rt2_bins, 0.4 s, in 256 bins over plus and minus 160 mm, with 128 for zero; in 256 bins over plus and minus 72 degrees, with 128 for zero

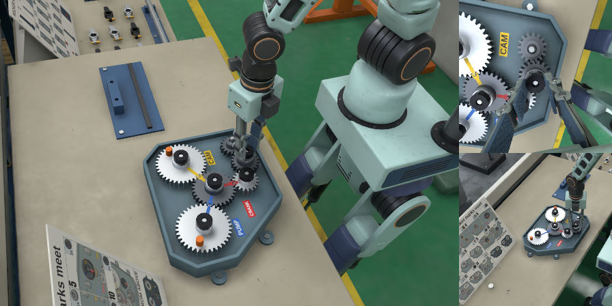R 299 -32 101, 0 0 -100, -91 -41 1, 31. Base. Camera 605 551 828, -27 -60 -75, -94 34 7

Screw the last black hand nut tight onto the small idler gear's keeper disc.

0 128 128 128 128 128 128 169 128 128 128
